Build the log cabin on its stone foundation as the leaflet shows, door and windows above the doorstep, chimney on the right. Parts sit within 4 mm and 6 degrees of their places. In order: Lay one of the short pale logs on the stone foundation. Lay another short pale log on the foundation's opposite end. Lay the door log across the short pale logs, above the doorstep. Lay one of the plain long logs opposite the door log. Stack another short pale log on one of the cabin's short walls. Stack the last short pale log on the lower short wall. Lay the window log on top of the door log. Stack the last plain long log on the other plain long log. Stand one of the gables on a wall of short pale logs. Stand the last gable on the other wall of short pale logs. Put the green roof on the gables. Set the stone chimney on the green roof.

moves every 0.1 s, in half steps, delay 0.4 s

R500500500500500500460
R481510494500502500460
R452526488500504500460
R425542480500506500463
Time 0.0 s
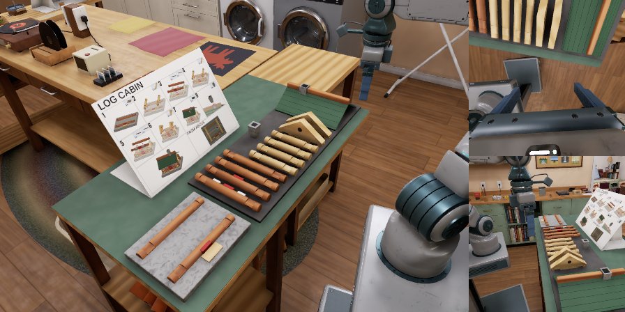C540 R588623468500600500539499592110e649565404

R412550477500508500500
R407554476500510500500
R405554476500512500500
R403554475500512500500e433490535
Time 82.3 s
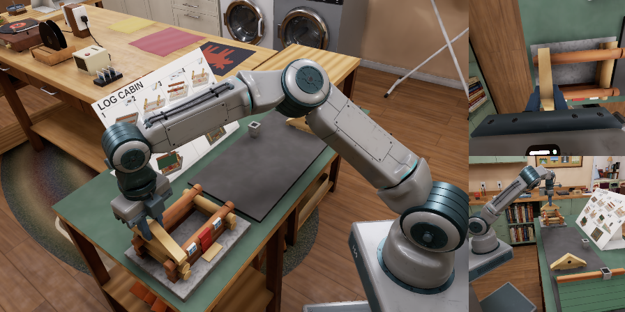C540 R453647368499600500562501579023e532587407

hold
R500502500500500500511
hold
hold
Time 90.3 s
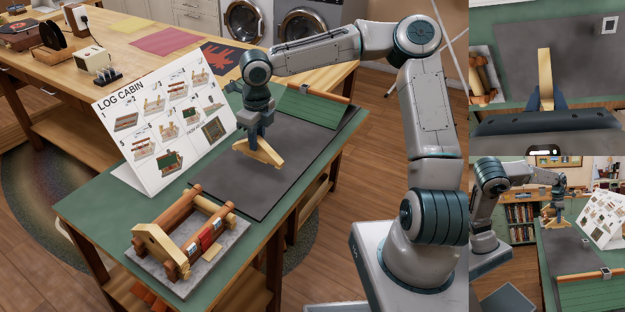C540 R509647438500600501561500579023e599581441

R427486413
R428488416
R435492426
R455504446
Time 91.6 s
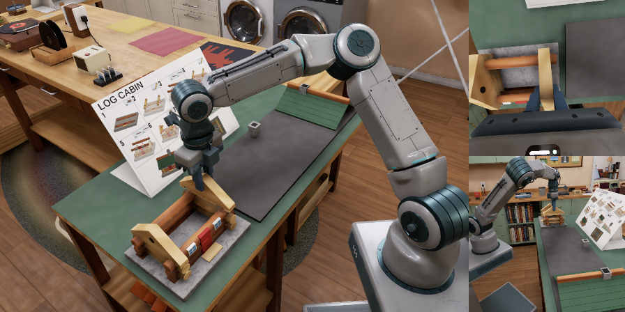C540 R478644401499600500561500579023e562579429

R502516499
R500512500
R500508500
hold
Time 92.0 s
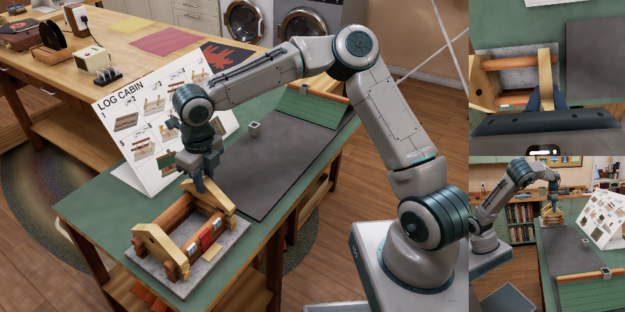C540 R478648401499600500561500579023e561580429

hold
R500500500500500500511
Re498506505
hold
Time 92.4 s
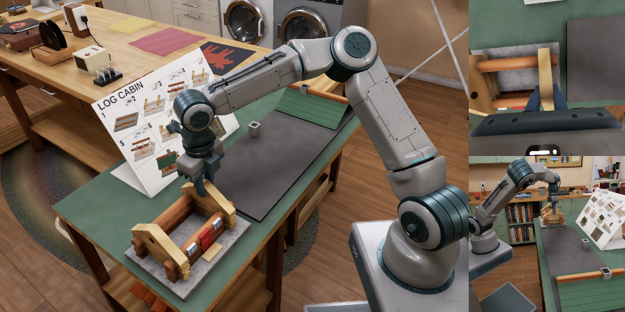C540 R478650401499600500561500579023e561581430

hold
hold
hold
R500464500
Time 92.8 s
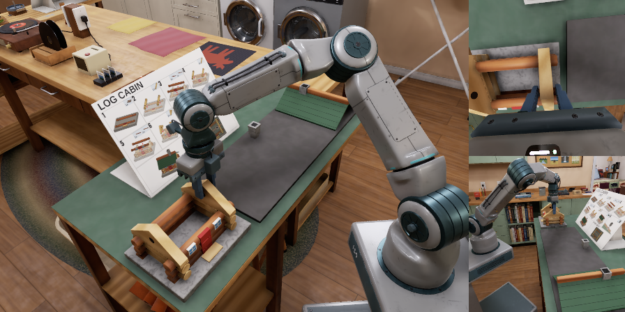C540 R478650401499600500561500579034e561581430

R501428502
R504400509
R512402521
R532426547
R554458574499500498496e562490520
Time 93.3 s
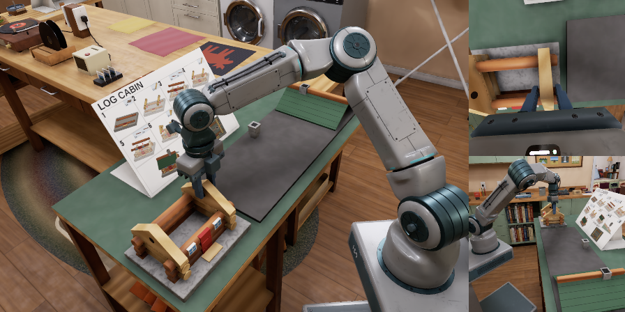C540 R478648401499600500561500579034e561581430

R569486592e574498532
R568500594e577504533
R569506592e576506531
R569512592e572510528
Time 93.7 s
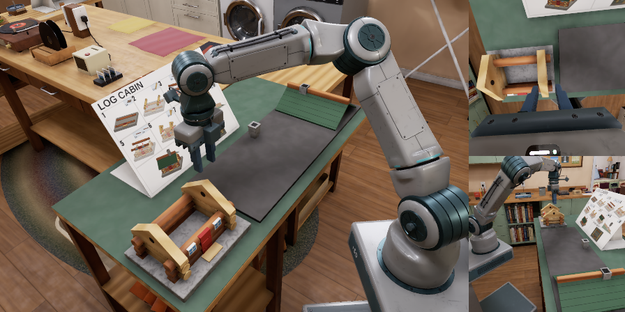C540 R481630405498600500561501579034e567575427

R568514594e572512527
R567514593e568514524
R567512593e565516521
R569514592e564520519
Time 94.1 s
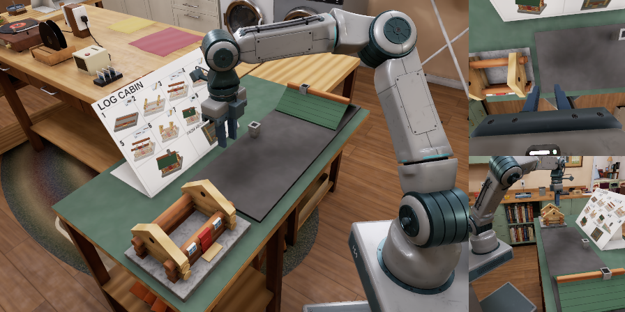C540 R495629424499600500561500579030e582575434

R569514592e561522518
R567514593e556522516
R566514591e551522514
R567514593e548524513
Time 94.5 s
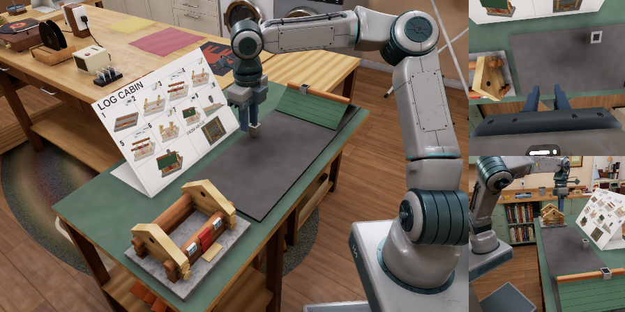C540 R510632445499600500561500579030e599579440

R567514593e543524513
R567514593e539526513
R566514591e534526513
R569516592e530528513
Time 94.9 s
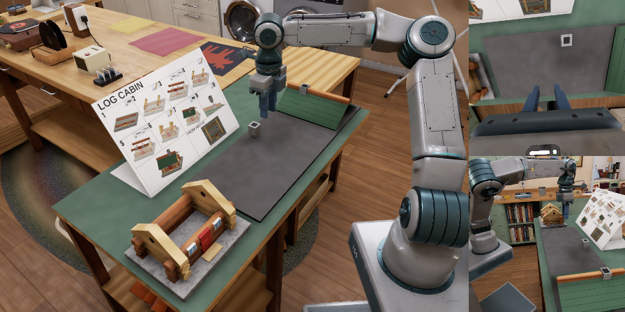C540 R522634461499600500561500579030e608582442

R567514593e526528512
R567514593
R567514593
R569516592
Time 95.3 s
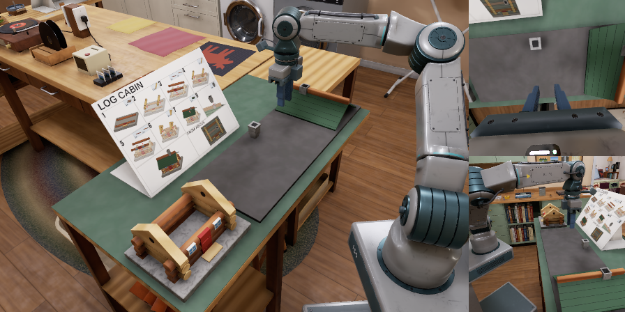C540 R537637482499600500561500579030e617589446

R567514593
R566516591
R562516586
R555516576
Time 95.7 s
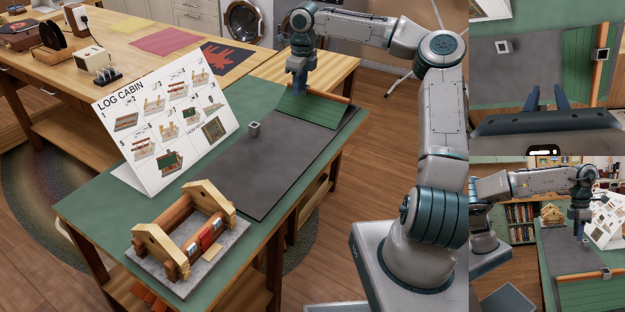C540 R551640501499600500561500579030e620595449

R538520555
R524524533
R509516516
R503506505502500499500
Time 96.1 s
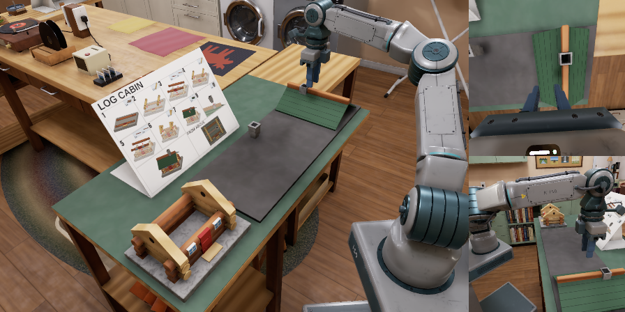C540 R563643518499600500561501579030e619600452

hold
hold
hold
R497516497
